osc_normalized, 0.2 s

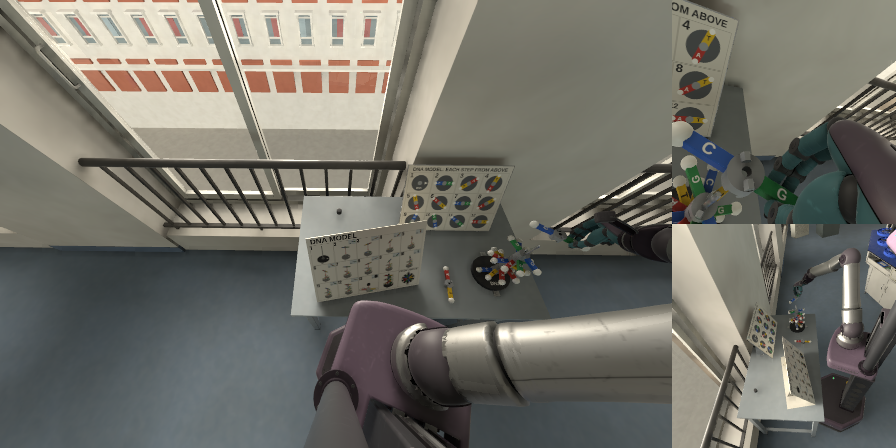R 513 -358 347, 2 6 -100, 97 -24 0, 10, tips 15 34 124, 23 59 125, 6 58 126, -10 43 55, -22 42 51. Base. Camera 5 176 923, 48 18 -86, 36 -93 0

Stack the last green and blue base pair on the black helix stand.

[-0.017, 0.016, -0.143, -0.049, 0.013, -0.014, 1.00, 0.000, 0.000, 0.000, 0.000, 0.000, 0.000, 0.000, 0.000, 0.000, 0.000, 0.000, 0.000, 0.000, 0.000, 0.000, 0.000, 0.000, 0.000]
